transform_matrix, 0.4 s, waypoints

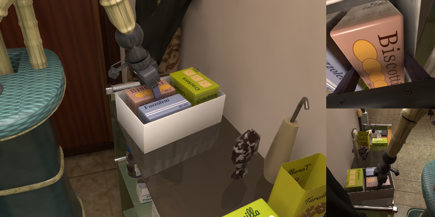R 11 477 942, -9 30 -95, -96 -26 0, 79. Camera 772 280 1458, -77 24 -59, 29 96 2
matrix: 0.250 -0.964 -0.086 0.011 -0.916 -0.264 0.302 0.477 -0.314 0.003 -0.949 0.942; gripper: 0.079

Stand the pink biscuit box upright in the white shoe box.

matrix: 0.250 -0.964 -0.086 0.011 -0.916 -0.265 0.302 0.477 -0.314 0.004 -0.949 0.942; gripper: 0.094
